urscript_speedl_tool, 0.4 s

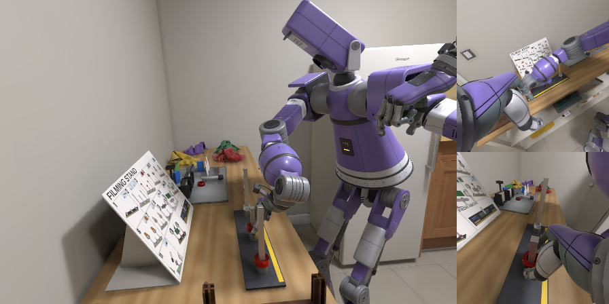R 53 427 700, -44 90 3, 6 0 100, 24, tips 14 20 124, 15 74 126, 7 44 65, -10 42 58. L 382 120 568, 1 97 25, 100 0 -6, 29, tips 15 -16 124, 15 -78 125, 7 -43 74, -10 -40 66. Base. Camera 1283, -2 25 97, 100 6 0

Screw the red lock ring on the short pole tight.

speedl(in_tool([0.002, 0.002, 0.002, 0.80, 0.00, -1.61]), a=5) # right
rq_move(179) # right
set_thumb([0.002, -0.004, 0.000]) # right
set_index([0.000, 0.005, 0.000]) # right
set_middle([0.000, 0.000, 0.015]) # right
set_ring([0.000, -0.002, 0.011]) # right
speedl(in_tool([0.000, 0.000, 0.000, 0.00, 0.00, 0.00]), a=5) # left
rq_move(177) # left
set_thumb([0.000, 0.000, 0.000]) # left
set_index([0.000, 0.000, 0.000]) # left
set_middle([0.000, 0.000, 0.000]) # left
set_ring([0.000, 0.000, 0.000]) # left
set_base([0.000, 0.000, 0.000])
